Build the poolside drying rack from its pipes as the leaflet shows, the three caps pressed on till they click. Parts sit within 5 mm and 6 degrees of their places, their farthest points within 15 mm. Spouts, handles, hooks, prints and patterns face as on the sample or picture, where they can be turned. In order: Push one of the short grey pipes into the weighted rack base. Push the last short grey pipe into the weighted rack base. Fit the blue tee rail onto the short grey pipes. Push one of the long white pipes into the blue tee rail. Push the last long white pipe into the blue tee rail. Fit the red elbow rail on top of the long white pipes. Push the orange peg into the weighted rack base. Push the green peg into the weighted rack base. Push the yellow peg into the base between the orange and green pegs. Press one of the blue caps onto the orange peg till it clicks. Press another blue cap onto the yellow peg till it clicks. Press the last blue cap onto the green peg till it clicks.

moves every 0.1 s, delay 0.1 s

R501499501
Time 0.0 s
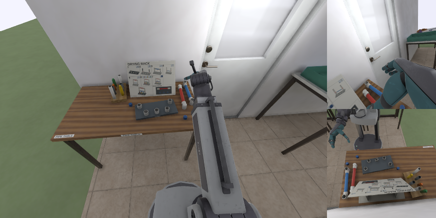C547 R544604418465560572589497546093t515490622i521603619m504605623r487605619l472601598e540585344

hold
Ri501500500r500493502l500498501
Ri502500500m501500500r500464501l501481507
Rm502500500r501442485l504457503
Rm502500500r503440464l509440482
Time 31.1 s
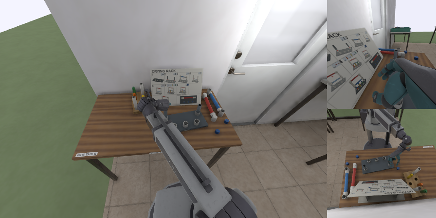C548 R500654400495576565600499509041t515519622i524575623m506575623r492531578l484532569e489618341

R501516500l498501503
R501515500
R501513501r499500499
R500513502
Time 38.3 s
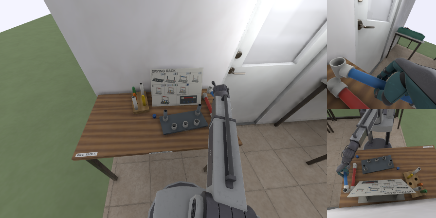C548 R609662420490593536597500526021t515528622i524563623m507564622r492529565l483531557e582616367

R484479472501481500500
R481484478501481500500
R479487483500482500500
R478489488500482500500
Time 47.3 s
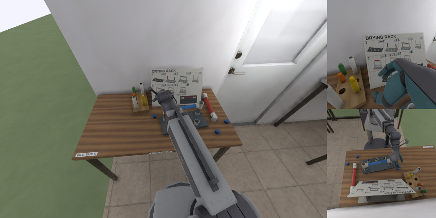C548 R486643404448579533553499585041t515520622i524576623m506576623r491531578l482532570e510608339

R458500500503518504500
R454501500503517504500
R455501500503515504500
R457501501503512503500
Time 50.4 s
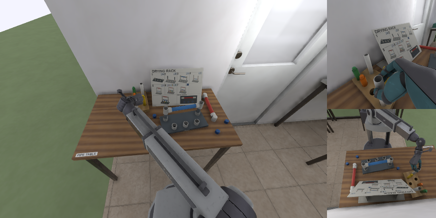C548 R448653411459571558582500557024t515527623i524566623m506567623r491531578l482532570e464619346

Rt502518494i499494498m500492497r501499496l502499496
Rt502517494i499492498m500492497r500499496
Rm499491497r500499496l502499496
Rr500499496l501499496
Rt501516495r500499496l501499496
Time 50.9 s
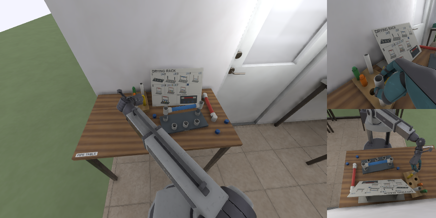C548 R448653411459571558582500557021t515530622i524566623m506566623r492530574l483531566e464619346

R500496499m500492497r500499496l501500496
R500489499r500499496l501500497
R502480499r500499496l501500497
R510474498500501500500r500499496l500500498
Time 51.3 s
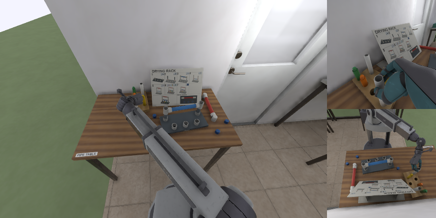C548 R448652411459571558582500557021t515530622i524566623m506566623r492529570l484530560e464618346

R519474497500503500500
R533476495500505500500r500500496l500501499
R546480494500507500500
R552481494501509500500
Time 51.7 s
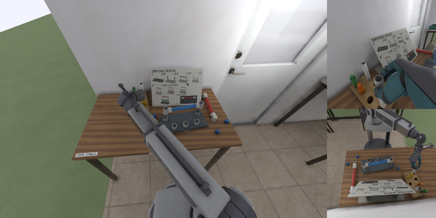C548 R456642411462571559584500554021t515530622i524566623m506566623r492528566l483530558e469609345

R553483493501510500500
R553483493500512500500
R553483494500513500500
R553483494500514499500
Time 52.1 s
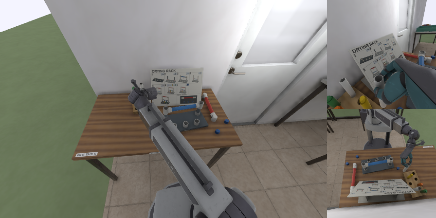C548 R478635408470571564591501541021t515530622i524566623m506566623r492528565l483531557e483604342

R553483494500515499500
R553483494500515500500
R553483494500515500500
R553483494500515499500
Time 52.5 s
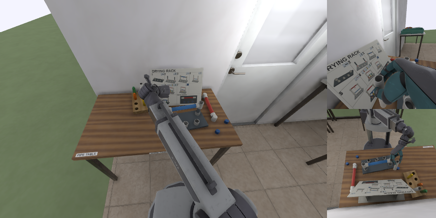C548 R501628406484571569598501522021t515530622i524566623m506566623r492528565l483531557e495599342

R553483494500515499500
R554484494500515499500
R553485494500514500500
R554485494501513500500
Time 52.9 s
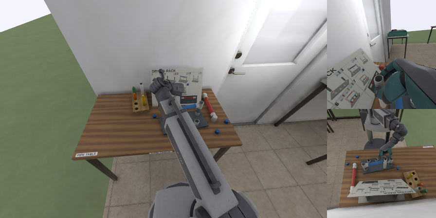C548 R524622404499571570600500501021t515530622i524566623m506566623r492528565l483531557e507594343

R554485494501512499500
R554487494500511499500
R554490494500510500500
R551493493500508500500
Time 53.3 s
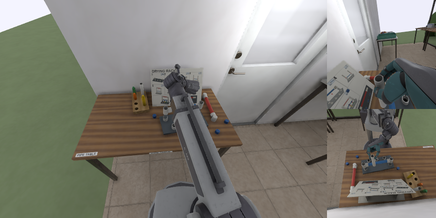C548 R547617402511571570599500484021t515530622i524565623m506566623r492528565l483531557e521590345

R544495494500506499500
R533498495500504499500
R521499497
R511499498
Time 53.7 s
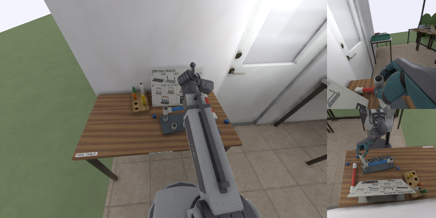C548 R566615400517571568597500475021t515530622i524565623m506566623r492528565l483531557e534588346

R504499499501501500500
hold
R500498499
hold
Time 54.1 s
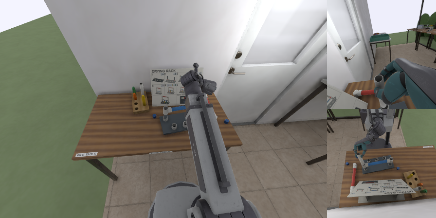C548 R569616399518571568596500474021t515530622i524565623m506566623r492528565l483531557e536589346

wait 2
R499501499498500499500
R498504500496500499500
R499505500
R500506500
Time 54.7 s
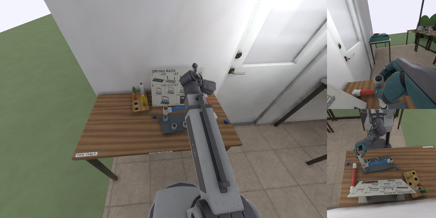C548 R568617400519572566596499474021t515530622i524565623m506566623r492528565l483531557e535589347

R501506499
R501505499
R501502498
Rt499516494r500501498
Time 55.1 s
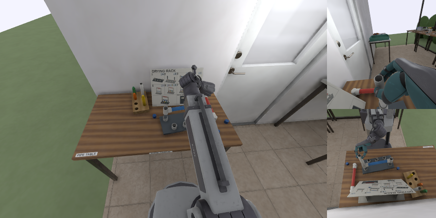C548 R568620400519573566596498474020t516530622i524565623m506566623r492528565l483531557e535592347

hold
hold
R501498499
hold
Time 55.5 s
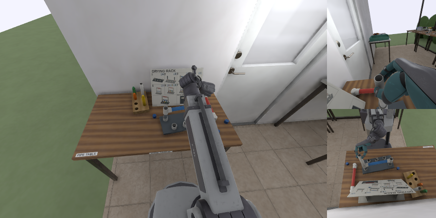C548 R568620400519573566596498474020t516530622i524566623m506566622r492529564l483531557e535592347

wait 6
Rt500511497i499495499m500494498
Rt500503499i500498499m500498499r500500499l501500500
Rt500499500i500501500m500501500r500499500l500500499
Rr499500500l499500500
Ri500501500m500501500r500501500l500500501
Rt500499500i500501500m500501500r500501500l500500501
Rt500497500i500503500m500503500
Rt500497500
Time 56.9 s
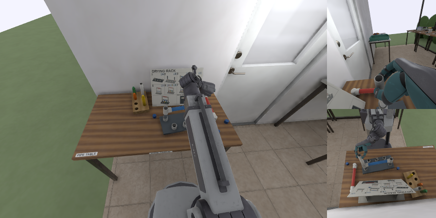C548 R568619399519573566596498474024t515528622i524568623m506568623r492529565l483531557e535591347

Rt500497500r500500502l500500502
Rr499500503l500500506
R501496500t500497500i500502500m500502500r499499507l500500509
R501490504t500495500i500505500m500505500r500499507
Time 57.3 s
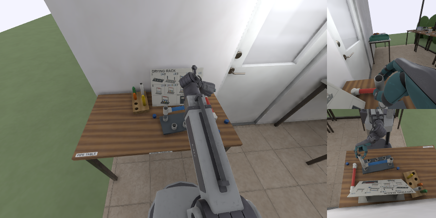C548 R568619400519573566596498474031t515525622i524570623m506571623r492529568l482531560e535592347

R501484510r500500505l500501507
R501480519r500501503l500502505
R502480526500500501500
R501488528t500499500r500501502
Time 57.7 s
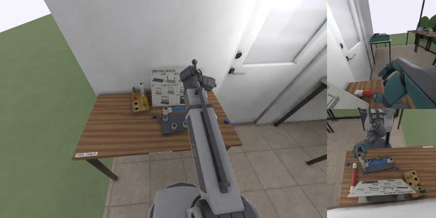C548 R568613406519573566596499474040t515520622i524575623m506575623r492529575l482532568e535587352

R500497526501500501500l500501502
R500505516r499501502
R501509505
R501511499l501500501
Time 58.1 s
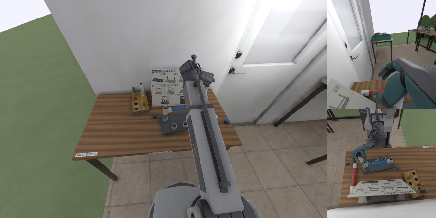C548 R568613415518573566596500474040t515520622i524575623m506575623r491531578l482533570e535585363

R500514500
R500516500l499500502
R501517500l498501503
R501516500
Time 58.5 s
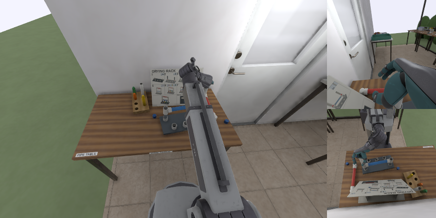C548 R568618415518574564596499474040t515520622i524575623m506575623r491531579l484532569e535588364

R501513500r500500499l498501504
R501513501l496501504
hold
Rr501501498l495501505
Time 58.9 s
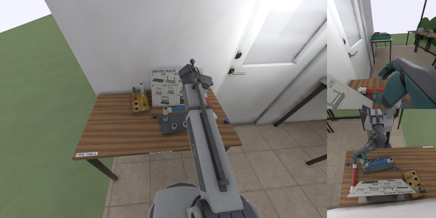C548 R568619415519576562596498474040t515520622i524575623m506575623r490531579l485532568e535590365

Rl494501505
R501509501
R501500501r502500497l495502505
R500491501l496503505
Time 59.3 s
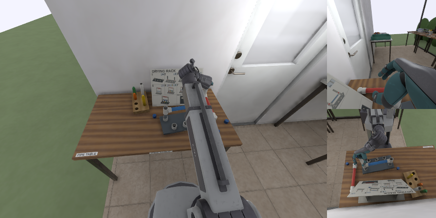C548 R568619415519576562596498474040t515520622i524575623m506575623r490532579l481531570e535589365

R492490502506499501500l497502504
R482493501504498500500r500499500l501500500
R471498502503497500500l503500498
R461501504502496500500r499500501l503500498
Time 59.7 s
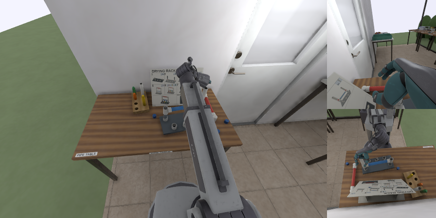C548 R562617416517573566597499475040t515520622i524575623m506575623r492531577l479533574e532588364

R454505507501495500500l502499498
R450507508501494500500
R449509509501493501500
R449510509500492501500l501500499
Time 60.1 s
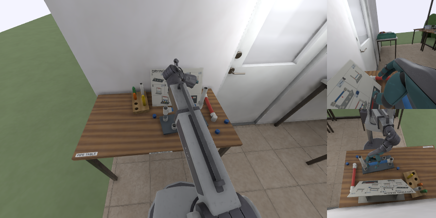C548 R542620420512572568598499483040t515520622i524575623m506575623r491532578l481532571e517590364

R450510509500492500500
R451510508501491500500
R450511508501491501500
R450510508500491501500
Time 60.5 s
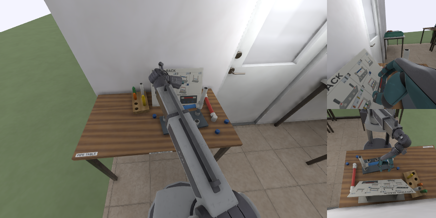C548 R520625424504572569600499495040t515520622i524575623m506575623r491532578l481532571e502595365

R449510508500491501500
R450510508501491501500
R450509509501491500500
R449510509500492500500
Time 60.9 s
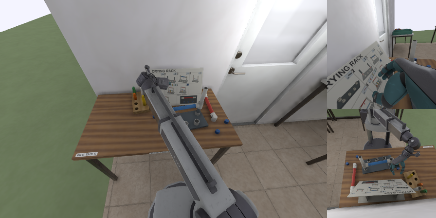C548 R497630428495571570600500507040t515520622i524575623m506575623r491532578l481532571e486599366

R451510510500492501500
R452511512500492501500
R453513516501493501500
R456515519501494501500
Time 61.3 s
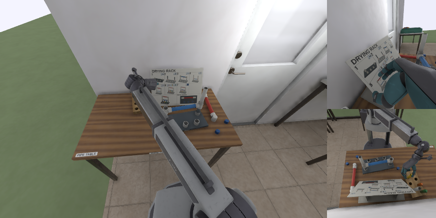C548 R475636433487572569598500518040t515520622i524575623m506575623r491532578l481532571e471603370

R462516521500495500500
R472515521500496500500
R481511517
R490506510500498501500
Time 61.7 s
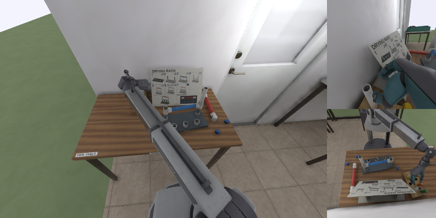C548 R460643443483571568597500525040t515520622i524575623m506575623r491532578l481532571e458609378

R496502504
hold
hold
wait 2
R499500506
